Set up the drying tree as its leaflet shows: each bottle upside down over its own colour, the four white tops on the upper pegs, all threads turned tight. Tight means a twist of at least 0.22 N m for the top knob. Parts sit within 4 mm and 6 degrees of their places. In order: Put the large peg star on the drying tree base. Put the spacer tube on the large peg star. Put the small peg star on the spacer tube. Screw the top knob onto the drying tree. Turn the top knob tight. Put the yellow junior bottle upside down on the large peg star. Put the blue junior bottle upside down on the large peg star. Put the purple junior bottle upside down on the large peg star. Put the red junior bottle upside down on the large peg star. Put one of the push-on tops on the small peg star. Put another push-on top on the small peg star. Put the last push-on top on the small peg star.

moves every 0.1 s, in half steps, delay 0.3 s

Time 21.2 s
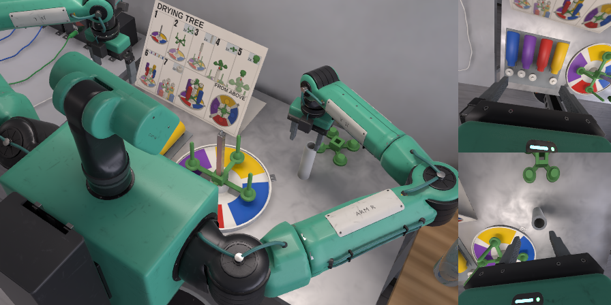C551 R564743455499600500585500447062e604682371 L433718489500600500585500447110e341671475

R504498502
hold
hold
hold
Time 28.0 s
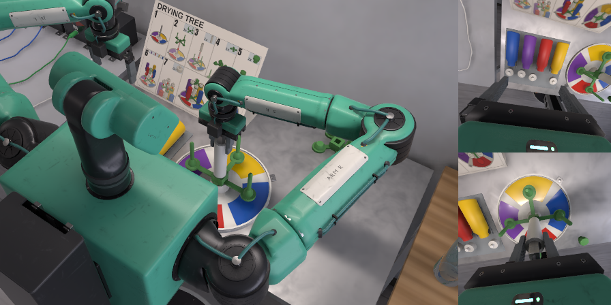C551 R506739445500600499584500446035e585672399 L433718489500600500585500447110e341671475

R502500496500498500521
hold
R500500497500500500500
hold
hold
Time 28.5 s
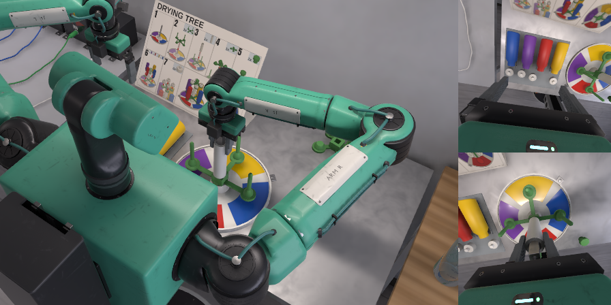C551 R505739444500600499585500447050e585672399 L433718489500600500585500447110e341671475

hold
R500484497
R500466497
R502446499
R502430499
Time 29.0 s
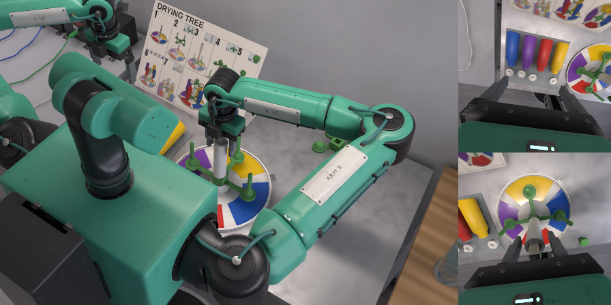C551 R505739445500600499584500446056e585672399 L433718489500600500585500447110e341671475

R500422497e497458490
R502426499500500500503e497458490
R511444501
R525468508500502500500
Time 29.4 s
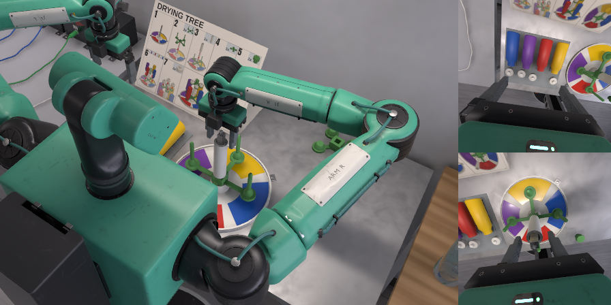C551 R506727445500600499584500446056e585665397 L433718489500600500585500447110e341671475

R548500518
R570526529500502500503
R583544533500504500500
R590550535
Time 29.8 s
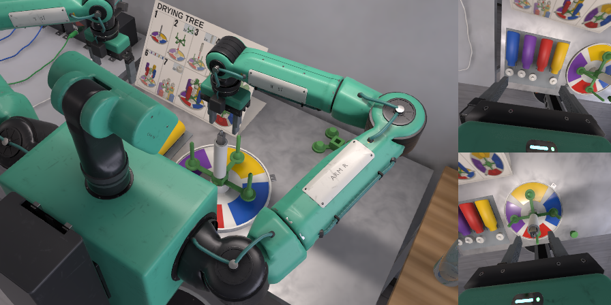C551 R509717446500600499584500446059e587662394 L432718489500600500585500447110e341671475

R590552535500504500500
R587550535e519532482
R587550535502504499500e518526481
R589550536
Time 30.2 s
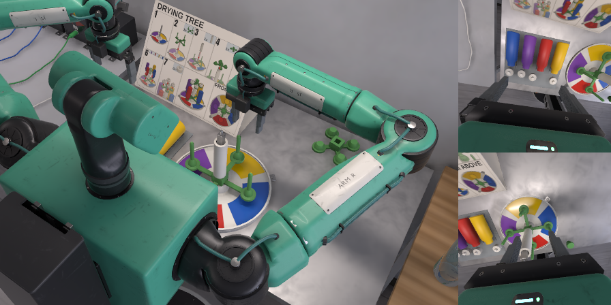C551 R525725453499600499583500444059e592668389 L433718489500600500585500447110e341671475

R589552536502504499500
R589552536502504499500
R589550536502504499500
R589550536
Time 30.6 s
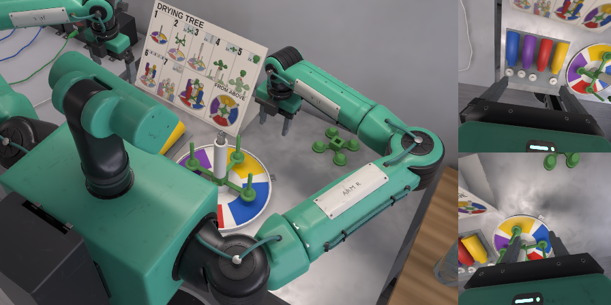C551 R544737461499600499582500442059e596675385 L432718489500600500585500447110e341671475

R587550535502504499500
R590552538
R590552538502504499500
R587550538
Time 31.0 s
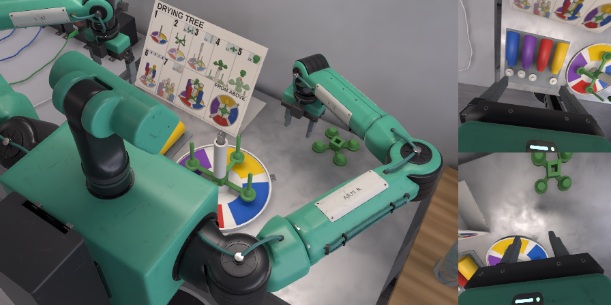C551 R563748470499600499580500440059e597682385 L433718489500600500585500447110e341671475

R579544534502502499500
R571540530502502499500
R553528524
R535520515503502500500
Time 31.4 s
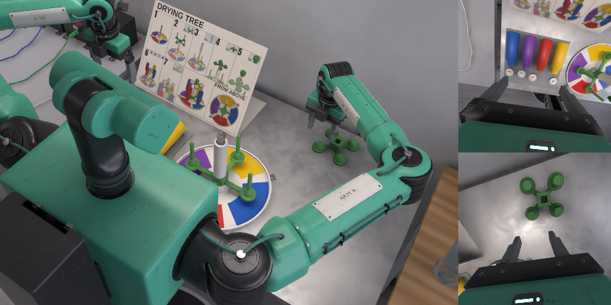C551 R582760478500600499578500438059e595689388 L433718489500600500585500447110e341671475

R520510509
R512506506502502499500
R507502502
R506500501
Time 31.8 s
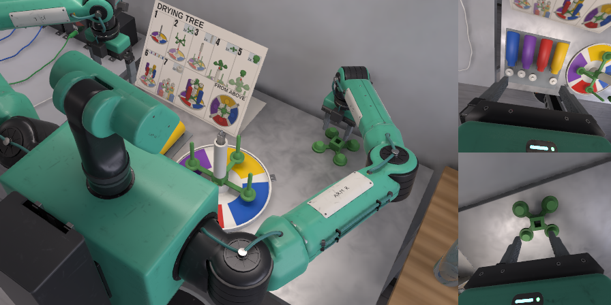C551 R594767484499600499577500437059e592695392 L433718489500600500585500447110e341671475

hold
hold
hold
R503510497
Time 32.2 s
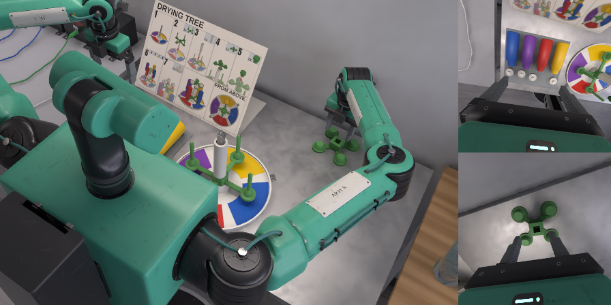C551 R597768485500600500577500436059e591695394 L433718489500600500585500447110e341671475

R507524497
R509544495500502500500
R509556495
R505550496
R502532499
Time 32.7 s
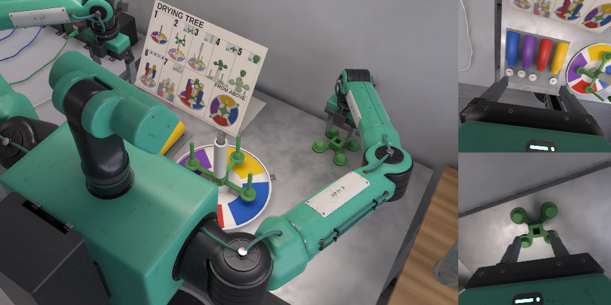C551 R597771485500600500577500436059e590697394 L432718489500600500585500447110e341671475

R499514498
hold
hold
R500498497500500500460
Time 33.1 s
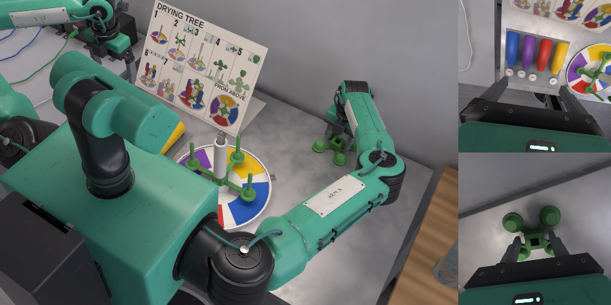C551 R599781485500600500576500435059e589703395 L433718489500600500585500447110e341671475

R500498497500500500460
R500498497500500500460
R500498497500500500490
R500498497500500500490
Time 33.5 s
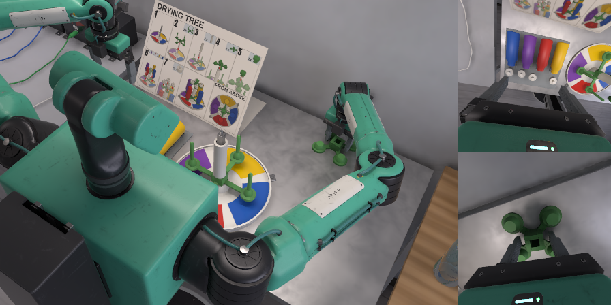C551 R598782485500600500576500435049e589703395 L433718489500600500585500447110e341671475

R499498496500500500490
hold
hold
hold
hold
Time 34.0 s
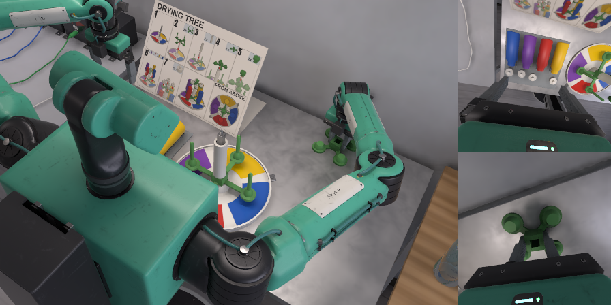C551 R598782485500600500576500435035e589703395 L433718489500600500585500447110e341671475

hold
R500484497
R499468496
R493452485
R482442471e526462471
R471428454500498500500e534452457
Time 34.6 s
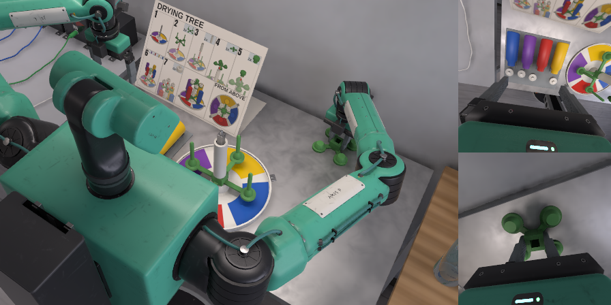C551 R598780485500600500576500435035e589702395 L433718489500600500585500447110e341671475

R460416445e535450451
R455412441500496500500e531450449 Le507500505
R451414442
R446418443498498501500
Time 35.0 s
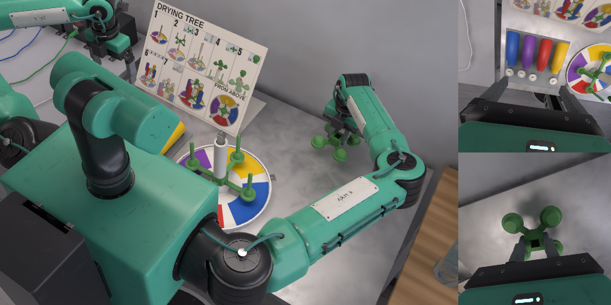C551 R594766478501600500577500436035e595694388 L433718489500600500585500447110e341671475

R442416447498496501500
R436418449
R430420451500496503500
R424426454
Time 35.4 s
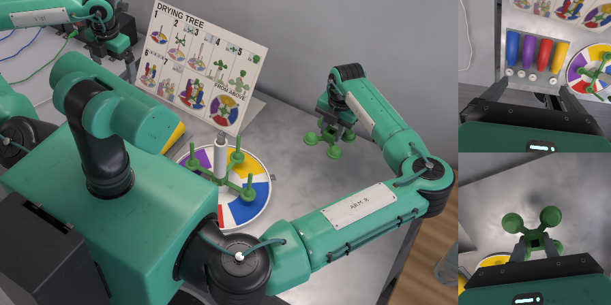C551 R581746465501600500579500438035e602681375 L433718489500600500585500447110e341672475

R420430459498498501500e496460495
R414432464498496501500
R408438466498496501500
R403446473
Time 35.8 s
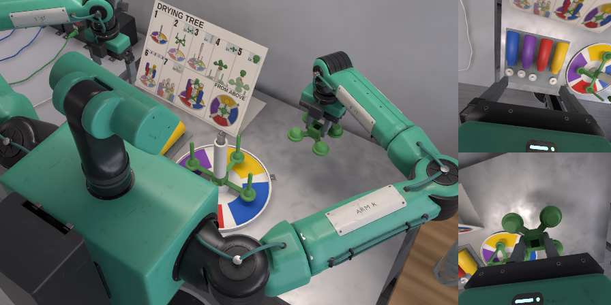C551 R567732456500600501580500440035e603676371 L433718489500600500585500447110e341672475

R399450477500496500500
R395454482
R392458484498496501500e465464549
R393462486e461460550
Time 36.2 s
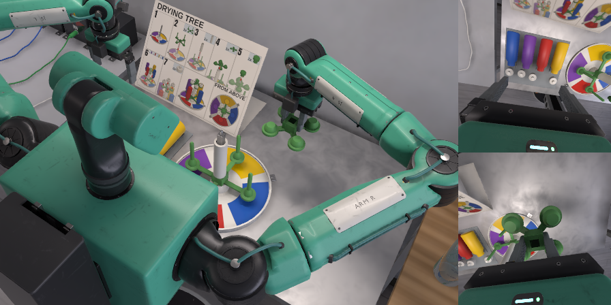C551 R545719449500600500581500442035e600666375 L433718489500600500585500447110e341672475

R395464485501496502500
R395470485501496502500
R406482486
R430500490500498500500
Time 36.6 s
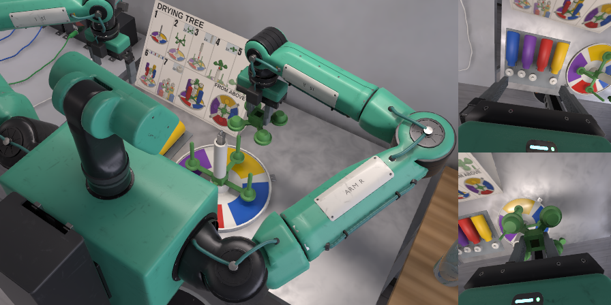C551 R525712447500600500583500444035e594660382 L433718489500600500585500447110e341672475

R454514491500496500500
R477518493
R493516495
R500510497
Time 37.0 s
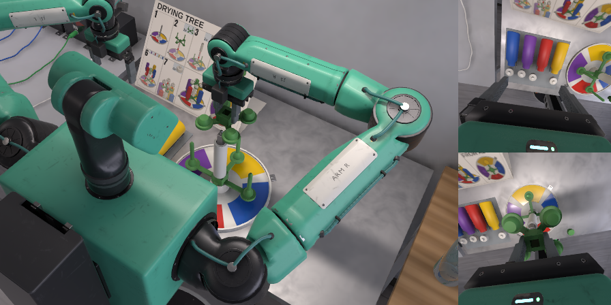C551 R507710445501600500584499445035e585655393 L432718489500600500585500447110e341672475

R500506497
hold
hold
hold
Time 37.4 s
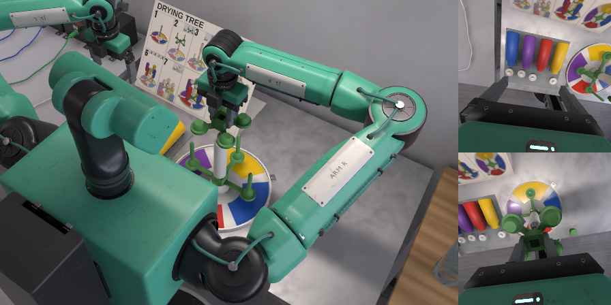C551 R505713444500600500584500446035e583657395 L433718489500600500585500447110e341671475

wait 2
R503512500
R504524502
R503532500498500501500
R502530499e501512504
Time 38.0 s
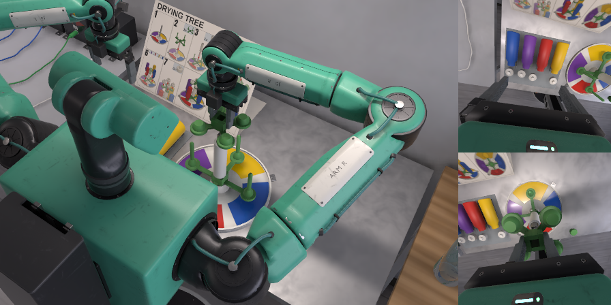C551 R505713444500600500584500446035e583657395 L433718489500600500585500447110e341672475

R502530496
R502526496
R500528497
R500528497
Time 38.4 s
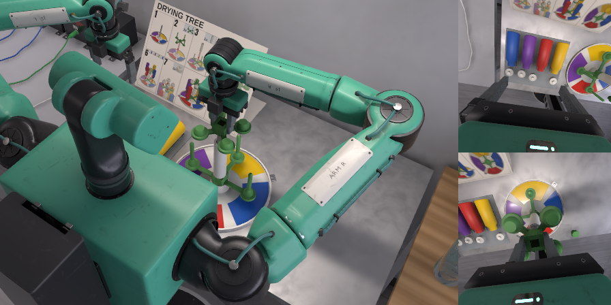C551 R506720445500600499584500446035e584660396 L433718489500600500585500447110e341672475

R500526497
R500520497
R500510497
hold
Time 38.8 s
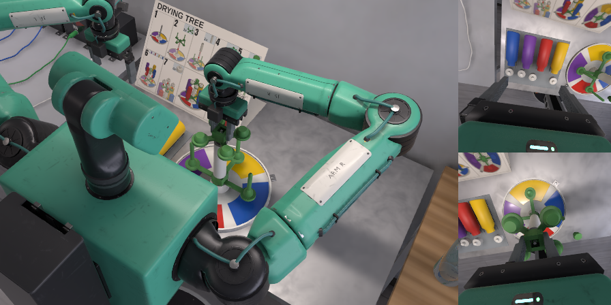C551 R506727445500600499584500446035e584664397 L433718489500600500585500447110e341672475

R500500497
hold
R500500497501500502521
hold
hold
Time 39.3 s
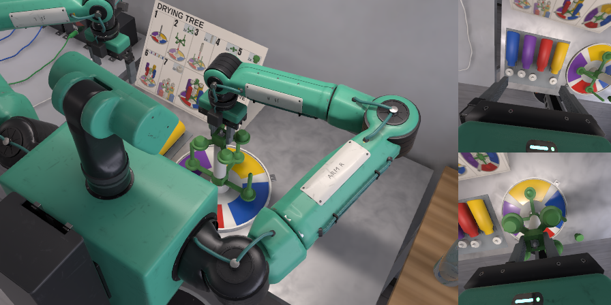C551 R506729445500600499584500446035e584665398 L433718489500600500585500447110e341672475

hold
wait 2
R500486497
R500470497
R500452497
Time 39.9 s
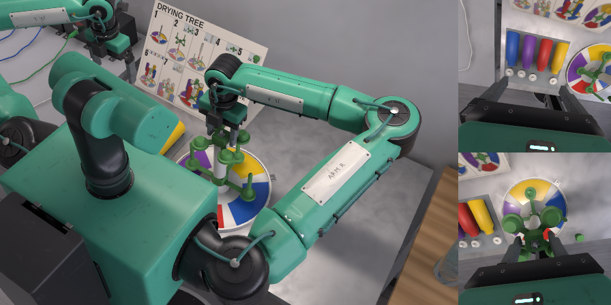C551 R506729445499600500584500446056e585665397 L433718489500600500585500447110e341672475

R505438496500500500505
R518444491
R536460481500502500500
R562478468500506500500e539490443
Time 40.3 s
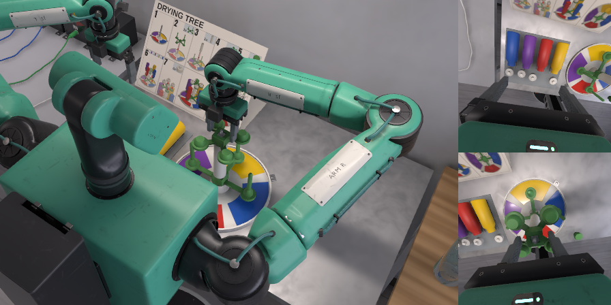C551 R506724445499600500584501446056e584662396 L433718489500600500585500447110e341672475

R584490458499510498500
R595498452499510498500
R595502452500510500500
R593502453500510500500
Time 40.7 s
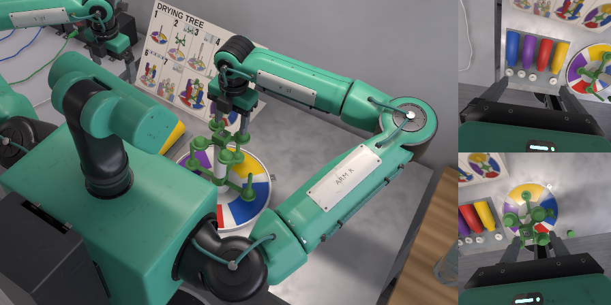C551 R513715442499600500583501444061e589659388 L432718490500600500585500447110e341672475

R593502453499510498500e541518408
R596502453499508498500e534516405
R594502454500508500500e528518405
R597502452502510499500
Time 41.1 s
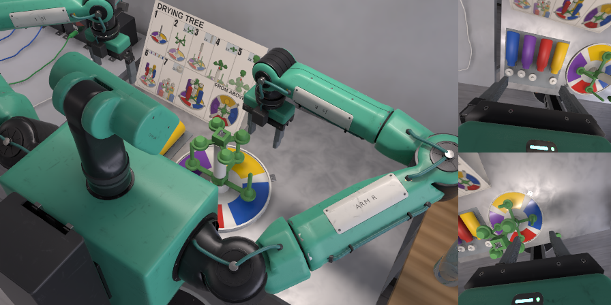C551 R533715432499600500579501438061e601662369 L433718489500600500585500447110e341672475

R596502453500510497500
R596502453499510498500
R594502454499510498500
R586502456499510498500e502518423
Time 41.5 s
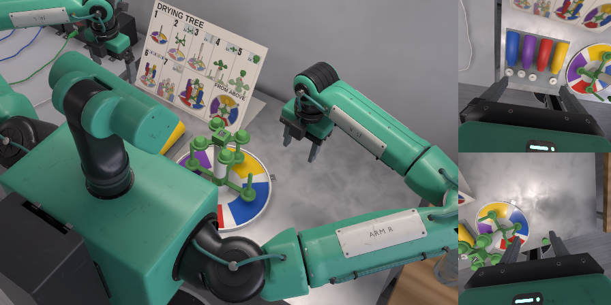C551 R557716421500600500574501432061e609668342 L433718489500600500585500447110e341671475

R578502460499508498500e498512434
R557500472
R535498482500504500500
R514498491
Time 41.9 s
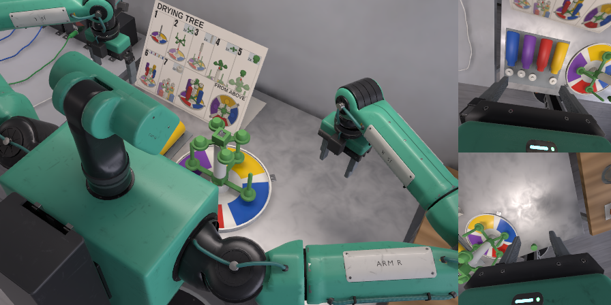C551 R576717412500600500569500427061e610673325 L433718489500600500585500447110e341672475

R505498496
hold
hold
hold
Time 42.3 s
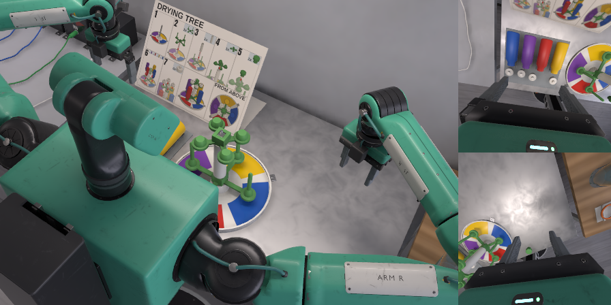C551 R583717409500600500567500426061e610674321 L433718489500600500585500447110e341672475

hold
R497498500
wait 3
B497499500
B487497500
B472495501
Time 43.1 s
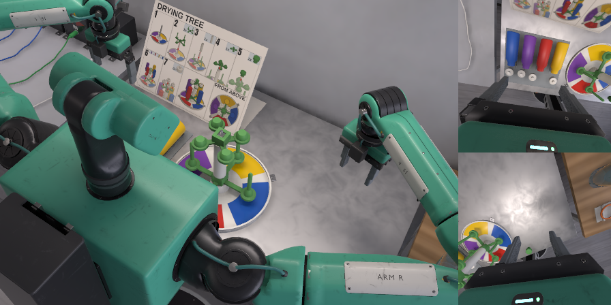C551 R583717409500600500567500426061e610674321 L433718489500600500585500447110e341672475

R495496491502500499500 B459492501
B449490501
B443489501
B441489501
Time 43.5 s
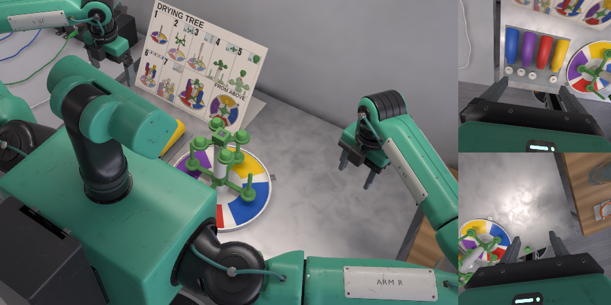C551 R582717405500600499567499426061e608674316 L431719485500600499585500447110e338672469

B444489501
B450490501
B459492501
B472495501
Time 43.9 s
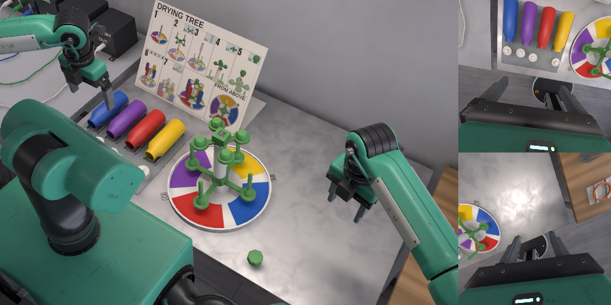C551 R571717382500600500567500426061e599674294 L421718461500600500585500448110e329672447

B486498500
R500500503
hold
hold
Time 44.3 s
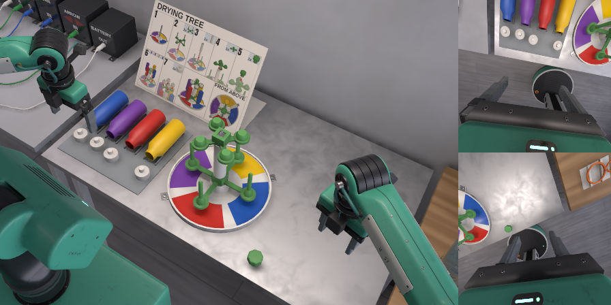C551 R564717365500600500567500426061e592674278 L414717444500600500585500448110e322671430

hold
R497496493 L497496493
E510489
E526470
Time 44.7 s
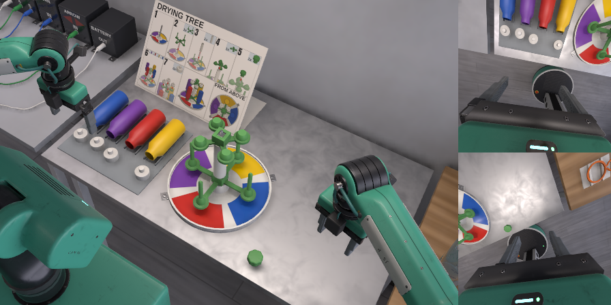C551 R565717366500600499567500426061e591674277 L414718445500600500585500448110e322672429

E539455
E536458
hold
hold
